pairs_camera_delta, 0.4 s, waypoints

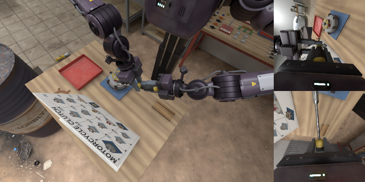R 9 -24 550, 37 59 72, 39 -80 45, 27. L 37 -21 535, -83 -8 56, 41 59 70, 29. Base. Camera 1539, 4 -47 -88

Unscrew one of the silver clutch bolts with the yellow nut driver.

R: position x=-5 y=-5 z=+1 rotation rx=-0.3 ry=+0.3 rz=-0.3 grip=-27 | L: position x=-6 y=-4 z=+2 rotation rx=-0.2 ry=+0.4 rz=-0.3 grip=-29 | base forward=-3 left=-18 turn_left=-5.0
